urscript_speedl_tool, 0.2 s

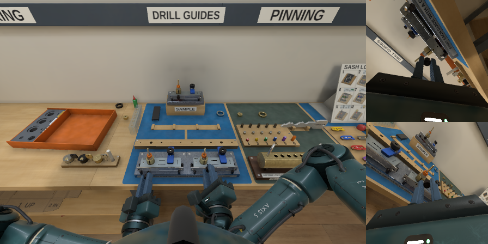R 82 438 261, 0 20 98, 55 -82 17, 17. L -120 470 252, 0 6 100, -79 61 -4, 17. Base. Head 0 41. Camera 546, 0 66 75, 100 0 0

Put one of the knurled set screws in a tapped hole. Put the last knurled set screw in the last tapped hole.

speedl(in_tool([-0.065, -0.152, -0.006, -0.56, 0.27, -1.12]), a=5) # right
rq_move(235) # right
speedl(in_tool([0.073, 0.062, 0.006, 0.15, -0.18, -0.35]), a=5) # left
rq_move(235) # left
set_base([0.000, 0.000, 0.00])
set_head([0.00, 0.00])
